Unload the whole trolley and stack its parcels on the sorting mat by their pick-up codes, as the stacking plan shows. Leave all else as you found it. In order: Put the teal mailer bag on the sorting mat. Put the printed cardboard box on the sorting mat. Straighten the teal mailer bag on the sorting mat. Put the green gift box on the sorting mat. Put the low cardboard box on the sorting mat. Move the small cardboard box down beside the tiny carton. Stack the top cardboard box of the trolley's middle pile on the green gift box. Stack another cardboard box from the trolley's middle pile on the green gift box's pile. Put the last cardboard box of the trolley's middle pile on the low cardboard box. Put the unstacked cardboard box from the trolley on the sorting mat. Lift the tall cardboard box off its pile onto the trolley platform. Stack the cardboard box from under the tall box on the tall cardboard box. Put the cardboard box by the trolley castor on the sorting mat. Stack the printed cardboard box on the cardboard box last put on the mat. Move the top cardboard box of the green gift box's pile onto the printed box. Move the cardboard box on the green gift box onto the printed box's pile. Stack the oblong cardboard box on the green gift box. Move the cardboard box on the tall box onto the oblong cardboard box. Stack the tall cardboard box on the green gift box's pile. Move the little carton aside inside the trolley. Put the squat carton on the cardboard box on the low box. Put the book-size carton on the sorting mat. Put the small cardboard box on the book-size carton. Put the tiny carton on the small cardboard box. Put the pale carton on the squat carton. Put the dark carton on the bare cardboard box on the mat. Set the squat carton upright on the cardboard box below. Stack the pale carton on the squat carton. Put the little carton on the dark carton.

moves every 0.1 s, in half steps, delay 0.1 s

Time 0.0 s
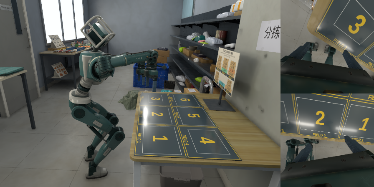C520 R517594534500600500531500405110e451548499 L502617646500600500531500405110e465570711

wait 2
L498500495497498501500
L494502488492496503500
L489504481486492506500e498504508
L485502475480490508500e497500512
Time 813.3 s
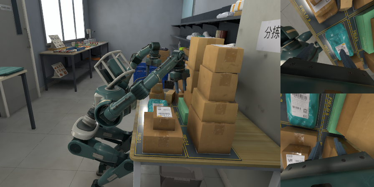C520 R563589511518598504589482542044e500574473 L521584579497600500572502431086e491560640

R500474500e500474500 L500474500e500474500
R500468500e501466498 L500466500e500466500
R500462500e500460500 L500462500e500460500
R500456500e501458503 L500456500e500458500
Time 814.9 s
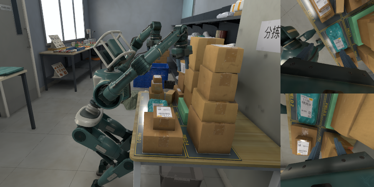C520 R563554511518598504589482542044e500540474 L521549579497600500572502431086e491526639

R500460500e500460500 L500460500e500460500
R500460500e500460500 L500460500e500460500
R500462500e500460500 L500462500e500460500
R500462500e500460500 L500460500e500460500
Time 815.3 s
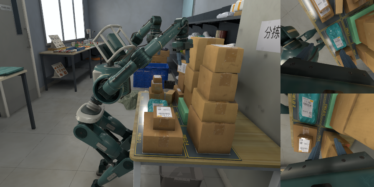C520 R563545511518598504589482542044e500531474 L521540579497600500572502431086e491517639

R500462500e500460500 L500462500e500460500
R500460500e500460500 L500462500e502460501
R500456500e502458501 L500458500e500458500
R500458500e500458500 L500458500e500458500
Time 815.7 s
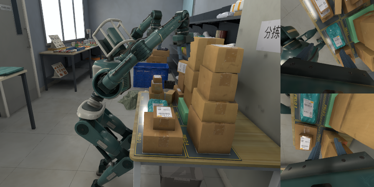C520 R563538511518598504589482542044e500525474 L521533579497600500572502431086e491511639

R500458500e500458500 L500456500e500458500
R500460500e500458500 L500460500e500458500
R500460500e500460500 L500460500e500460500
R500462500e500460500 L500460500e500460500
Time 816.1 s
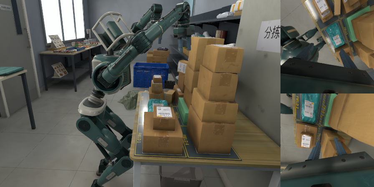C520 R563529511518598504589482542044e500515474 L521523579497600500572502431086e491502639

R500460500e500460500 L500460500e500460500
R500460500e500460500 L500460500e500460500
R500458500e500460500 L500460500e500460500
R500460500e500460500 L500460500e500460500
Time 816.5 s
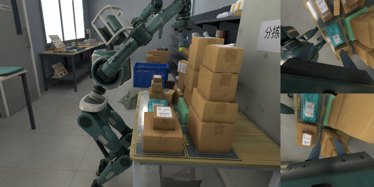C520 R563520511518598504589482542044e500507474 L521515579497600500572502431086e491493639

R500464500e501462498 L500464500e502462501
R500462500e501460498 L500462500e500460500
R500458500e500458500 L500458500e500458500
R500458500e500458500 L500456500e500458500
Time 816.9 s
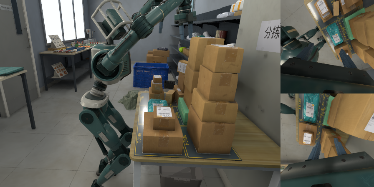C520 R563510511518598504589482542044e500496474 L521505579497600500572502431086e491482639

R500458500e500458500 L500458500e500458500
R502460501e500458500 L500460500e500458500
R500464500e501460498 L500464500e501460503
R500468500e499462493 L500470500e500462504
